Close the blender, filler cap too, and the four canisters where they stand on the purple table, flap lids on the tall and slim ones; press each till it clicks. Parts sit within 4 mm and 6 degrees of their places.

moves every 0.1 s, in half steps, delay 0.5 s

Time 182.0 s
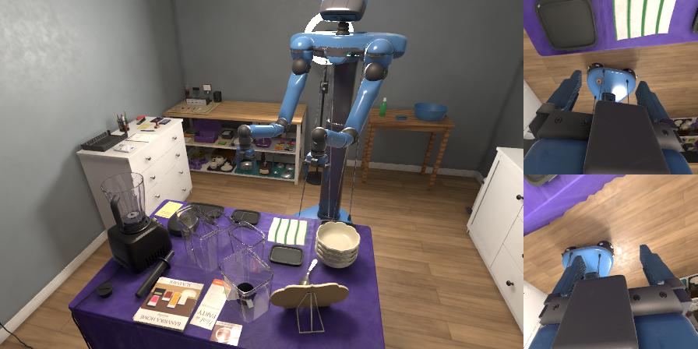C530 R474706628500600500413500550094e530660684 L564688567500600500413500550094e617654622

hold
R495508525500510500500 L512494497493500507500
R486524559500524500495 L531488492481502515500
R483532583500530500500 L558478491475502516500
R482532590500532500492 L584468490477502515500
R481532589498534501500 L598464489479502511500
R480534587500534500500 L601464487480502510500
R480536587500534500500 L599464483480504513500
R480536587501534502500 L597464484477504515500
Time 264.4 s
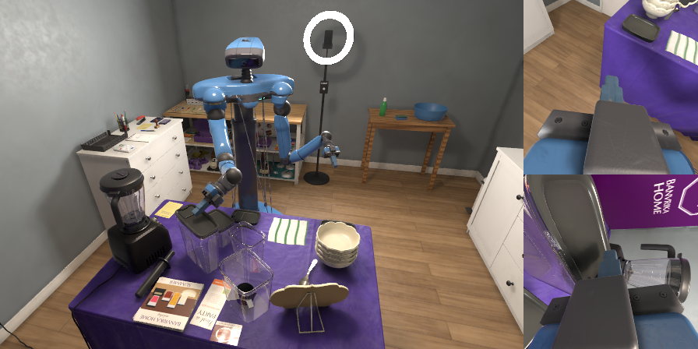C530 R426686496431542441468409472000e448681606 L611716648514548413401500484000e540734714

R538484585498486502509
R540504591498484502500
R542518589496484502504
R542534585496486502500
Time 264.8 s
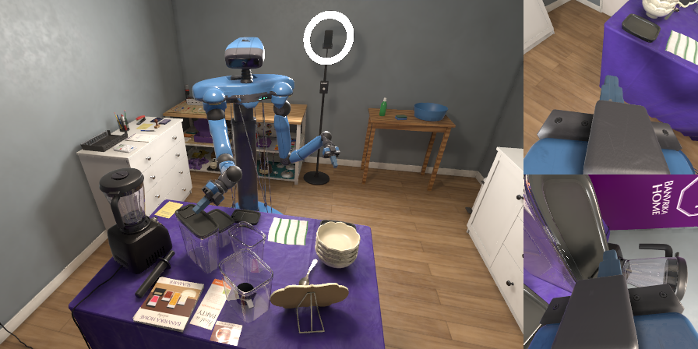C530 R429680502434541438470409472000e448686608 L611716648514548413401500484000e539734714

R541544581498486502500
R543554575498488502500
R543560573498488502500
R540562571498488502500
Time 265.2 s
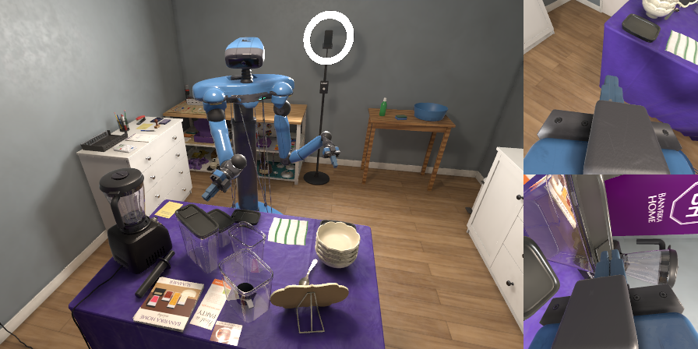C530 R437681519441540430474408470010e450704622 L611716648514548413401500484000e539734714

R540564569498488502503
R540564569498488500500
R540564569498488500504
R542564569498488502500
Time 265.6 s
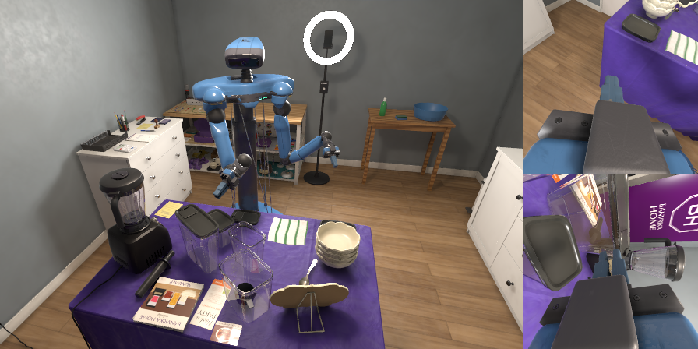C530 R448693538449537423479407469010e450718639 L611716648514548413401500484000e539734714

R542564567498486502504
R540564567498486502500
R540564567498488500500
R540564569498488500500
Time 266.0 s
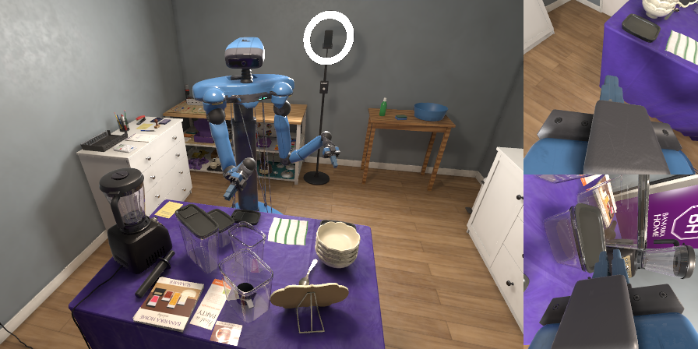C530 R456706552455536418482407469011e446728657 L611716648514548413401500484000e539734714

R540562569498488502500
R540562567498488502503
R542564567498486500500
R542564569498486500500
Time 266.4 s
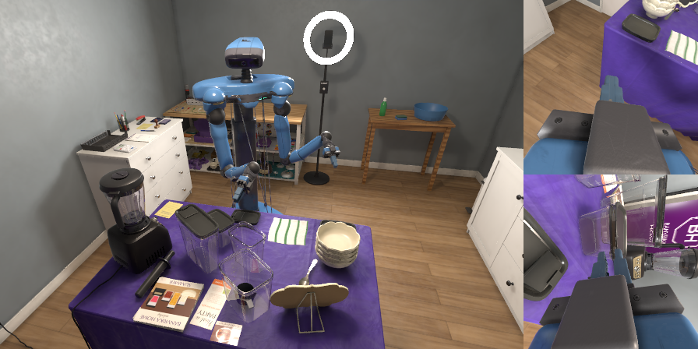C530 R466722569464534413487406469015e438733673 L611716648514548413401500484000e539734714

R538560563498488502500
R523538538
hold
R500502500502498500500
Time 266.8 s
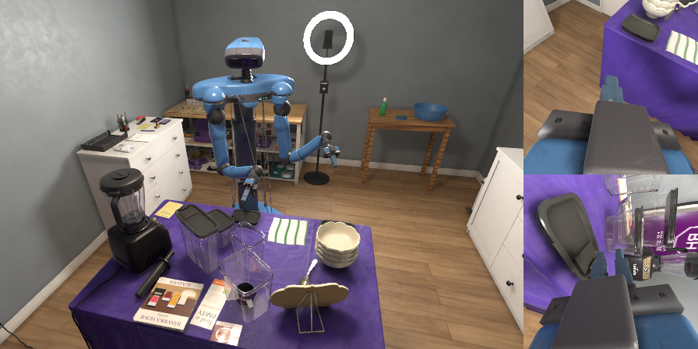C530 R475736584473532409491405470018e430734684 L611716648514548413401500484000e539734714

hold
R500498500
R500500498
R495514484
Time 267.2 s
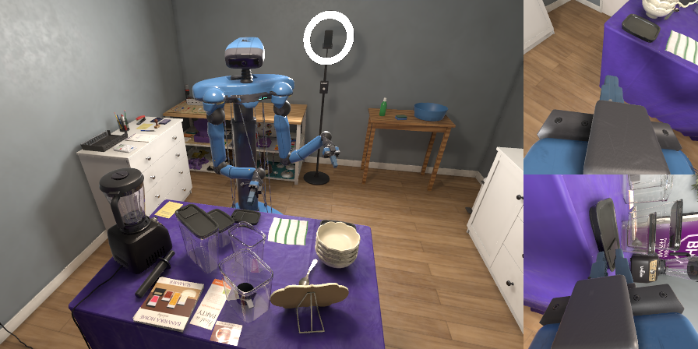C530 R479742591476530408493405470018e426734687 L611716648514548413401500484000e539734714

R489528471
R487526469
R489516471
R494506472
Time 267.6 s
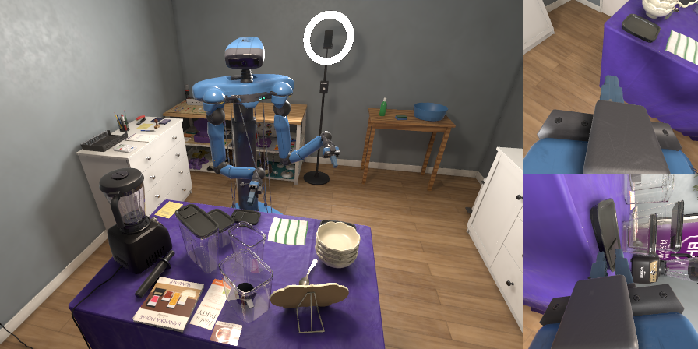C530 R479743590477531408493405470018e425734687 L611716648514548413401500484000e539734714

R494500474
R497500484
hold
hold
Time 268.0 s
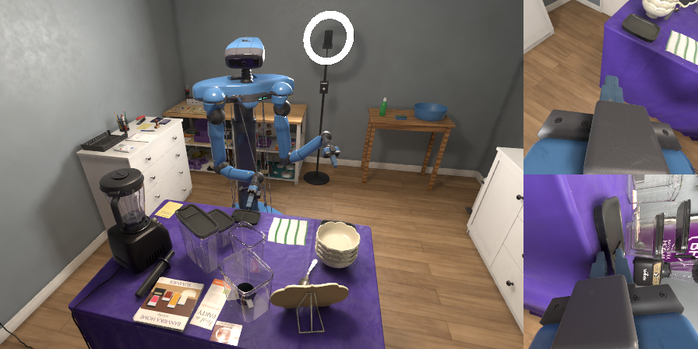C530 R477748583477531408493405470018e426734687 L610716648514548413401500484000e539734714

R498498502500500500482
hold
R500500500
hold
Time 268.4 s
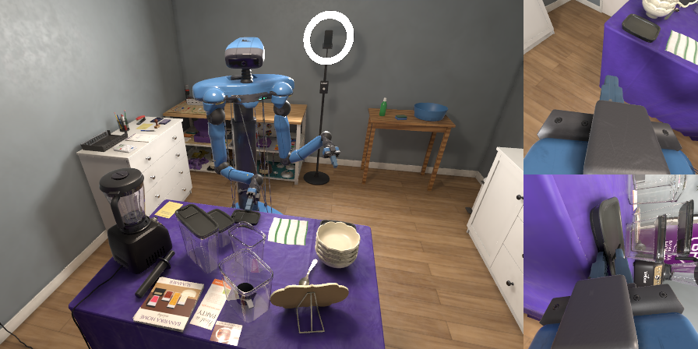C530 R476748581477531408493405470018e428734686 L611716648514548413401500484000e539734714

hold
hold
hold
hold
R500470498486502503500
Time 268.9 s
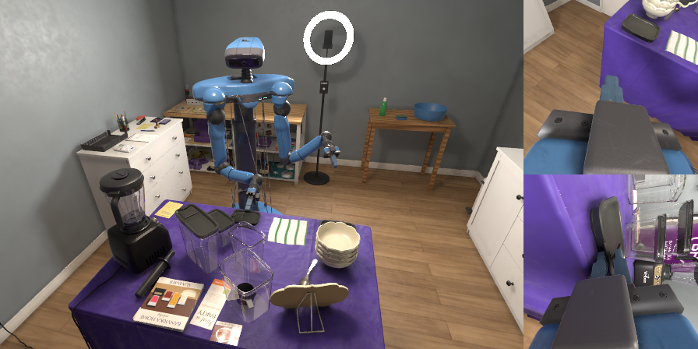C530 R476748581477531408493405470006e428734686 L611716648514548413401500484000e539734714

R498438496470502507500
R493414495465502509500
R485402493465502509500
R463402493474508506500
R437410493486512503500
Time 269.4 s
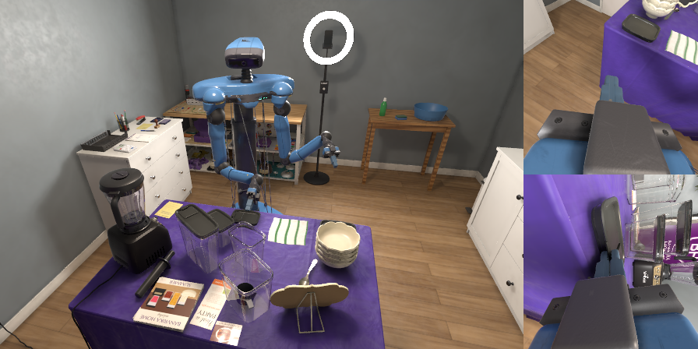C530 R476747581477529407494404472005e428734686 L611716648514548413401500484000e539734714

R425416497494514503500
R419420497498516500500
R415424497500518500500
R411430498498520500500
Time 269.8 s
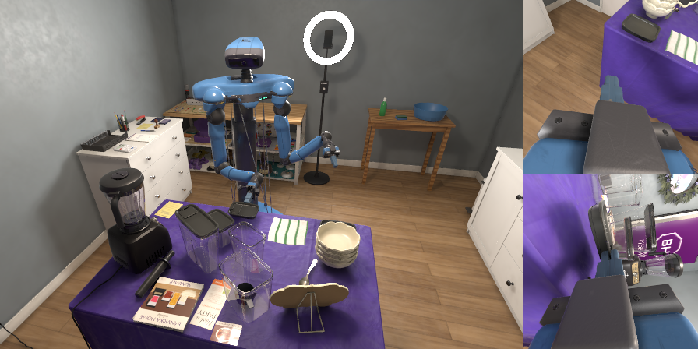C530 R473728579474504404499400496003e427734686 L611716648514548413401500484000e539734714

R405438498498520500500
R400446499500520500500
R396454499500522502500
R394462499498522502500
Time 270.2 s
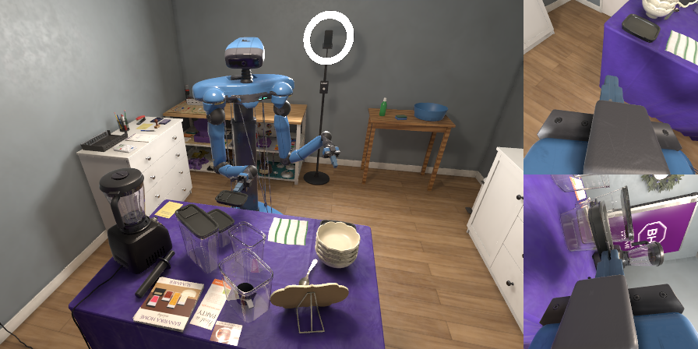C530 R457710578463501407500400499003e426734688 L610716648514548413401500484000e539734714

R391470498498522500500
R398476499500522500500
R436486500500514500500
hold
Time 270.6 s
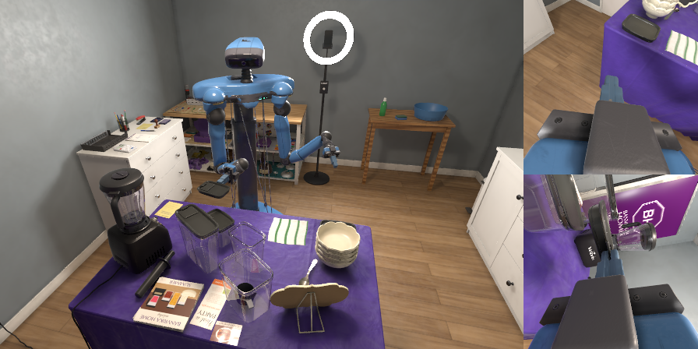C530 R432696578448501415500400499003e427734687 L611716648514548413401500484000e539734714

R500500500
hold
hold
B503502502
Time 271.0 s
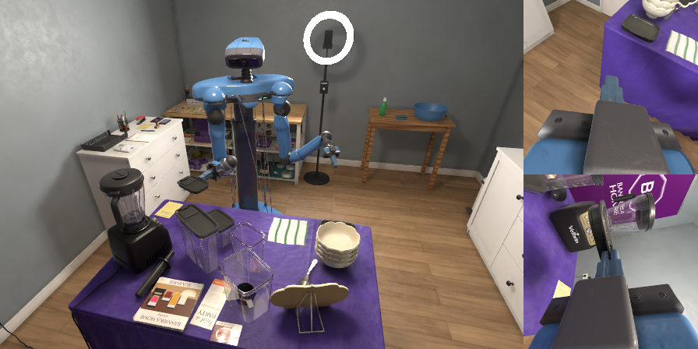C530 R412690577436500423500400499003e427734686 L610716648514548413401500484000e539734714

B508506506
B513510509
B518514512
B523518516
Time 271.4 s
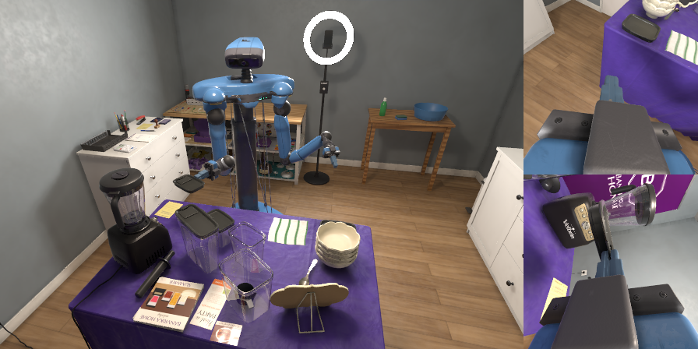C530 R412690577436500423500400500003e427734686 L611716648514548413401500484000e539734714

B527522519
B531525521
B535527524
B538530526
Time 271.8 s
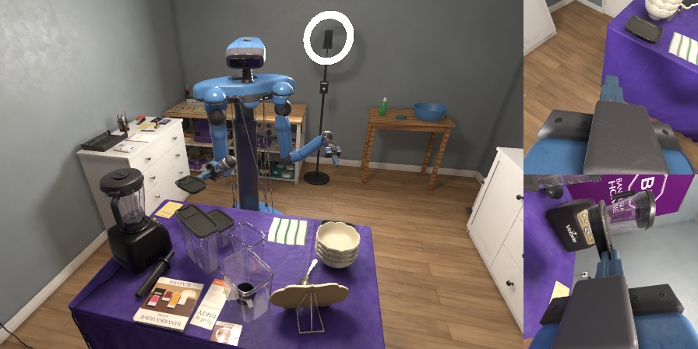C530 R421690572438500421500400500003e434734681 L617715647516548414402500482000e545734712

B540532527
B541533528
B541533529
B542534530
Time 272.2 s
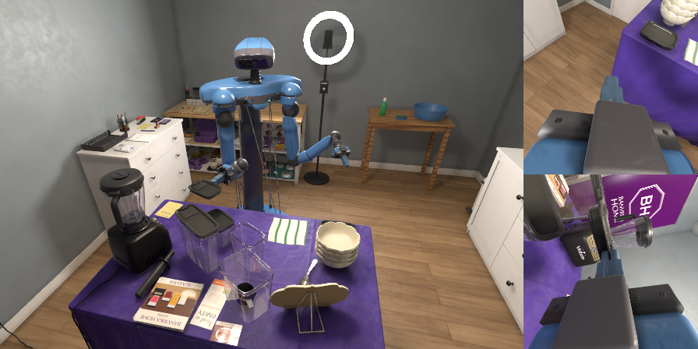C530 R441690561443500418500400500003e451734668 L633715647521548415403500476000e559734707

B541533529
B540532528
B539531526
B536529525
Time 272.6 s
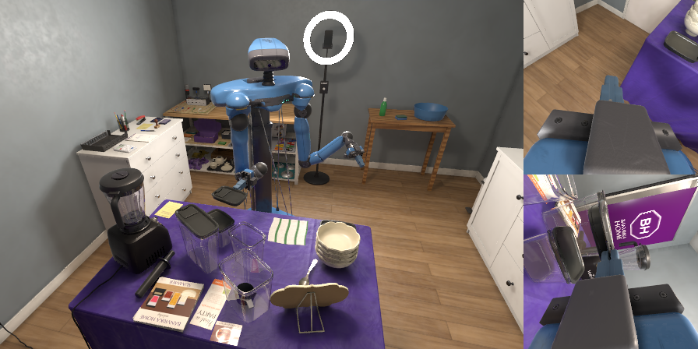C530 R478691544451500413500400500003e474734654 L661716648529548417406500467000e580734702

B533526523
B529523520
B525520517
B520516514
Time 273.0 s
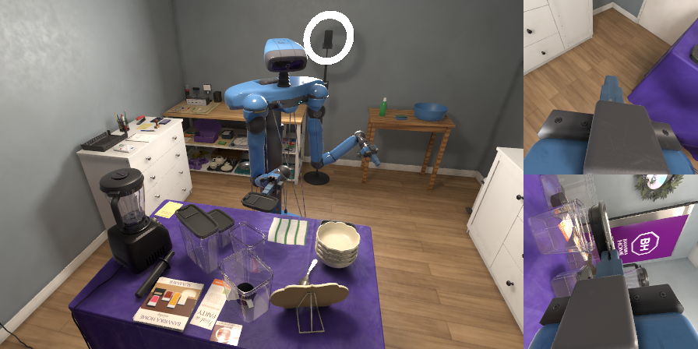C530 R512691532458500409500400500003e499734641 L686716652536548420409500459000e600734698

B516512511
B510508507
B505504503
hold
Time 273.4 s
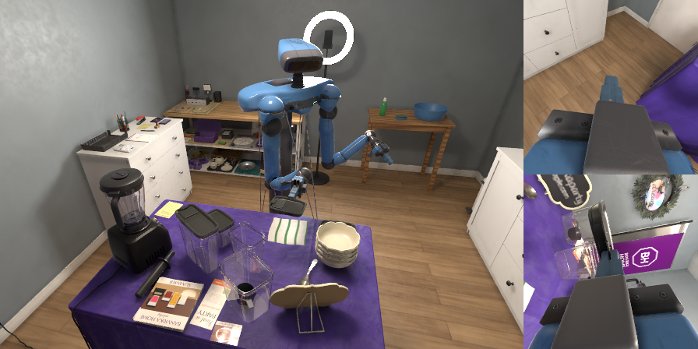C530 R538691526464500407500400500003e518734634 L704716656541548422411500454000e615734697

hold
hold
hold
hold
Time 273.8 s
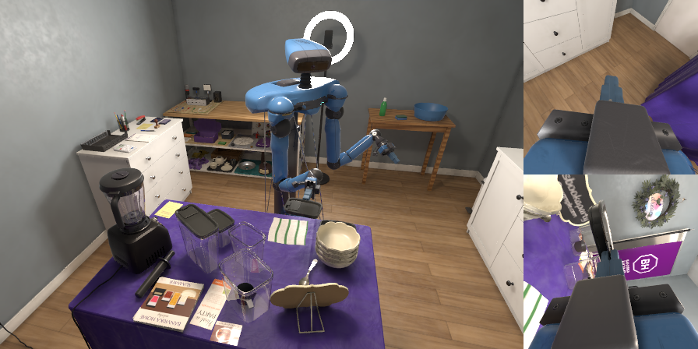C530 R548691524466500406501400500003e525734631 L710716658543548423413500451000e621734697

R462504486500508500500
R423510471500516500500
R410512465500520500500
R409510467500520500500
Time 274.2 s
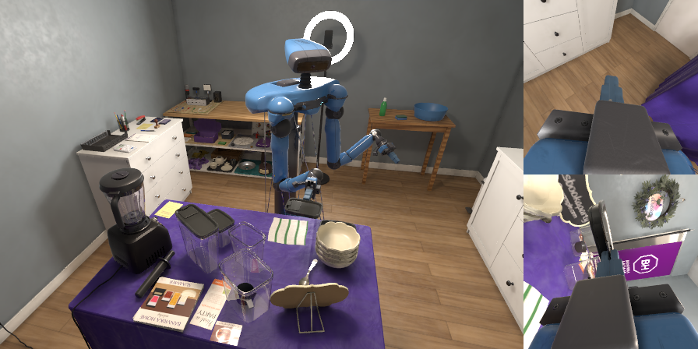C530 R547690524466500406500400500003e525734631 L710715658543548423413500451000e620734696

R411510468500520500500
R411510468500520500500
R411510468500520500500
R411512468500520500500
